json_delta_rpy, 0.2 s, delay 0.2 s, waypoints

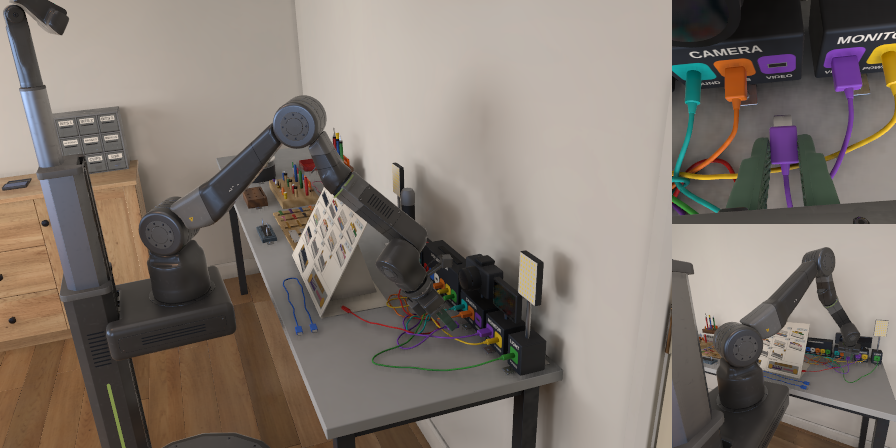R 644 -338 850, 56 -3 -82, -6 -100 0, 20. Base. Camera 25 -1458 1619, 28 89 -37, 94 -33 -7

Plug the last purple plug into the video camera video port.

{"arm": {"position": {"x": 7.5, "y": -0.5, "z": 1.0}, "grip": 0.00}, "base": {"forward": 0.7, "left": -0.2, "turn_left": 0.1}}
